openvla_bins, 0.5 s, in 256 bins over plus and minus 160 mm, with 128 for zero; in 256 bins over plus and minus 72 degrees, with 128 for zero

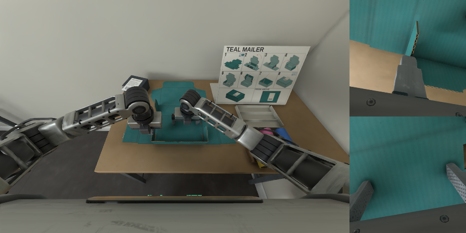R 56 33 610, 0 44 90, 100 0 0, 109. L -101 65 498, 0 52 86, 100 -2 1, 0. Base. Head 0 55. Camera 534, 0 -58 -82

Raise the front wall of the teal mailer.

128 128 128 128 128 128 255 127 103 138 128 128 128 1 128 128 128 128 128
